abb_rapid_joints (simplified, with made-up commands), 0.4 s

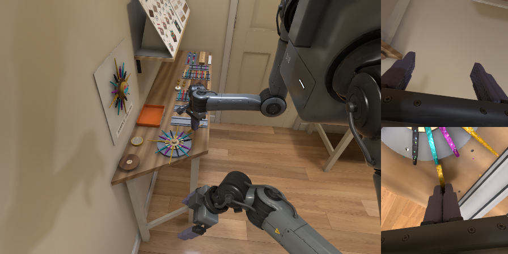R joints -6 -3 3 95 71 -88 61, 341 -322 45, 0 0 -100, 70 -71 0, 6. L joints -18 46 -44 130 31 -63 31, 330 210 156, 56 0 -83, 0 100 0, 94. Torso joints 669. Base. Camera 305 520 794, 5 -74 -67, -100 -9 3
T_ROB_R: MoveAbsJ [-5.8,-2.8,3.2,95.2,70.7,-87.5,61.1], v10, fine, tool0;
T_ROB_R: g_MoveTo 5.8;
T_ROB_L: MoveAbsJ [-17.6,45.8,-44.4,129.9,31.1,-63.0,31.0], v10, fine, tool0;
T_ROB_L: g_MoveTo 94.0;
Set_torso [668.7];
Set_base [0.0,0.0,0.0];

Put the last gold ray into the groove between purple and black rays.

T_ROB_R: MoveAbsJ [-6.7,-1.6,-8.5,95.6,75.9,-87.1,99.4], v150, fine, tool0;
T_ROB_R: g_MoveTo 0.0;
T_ROB_L: MoveAbsJ [-17.6,45.8,-44.4,129.7,30.8,-62.7,31.2], v10, fine, tool0;
Set_torso [670.4];
Set_base [-0.1,-0.2,0.0];
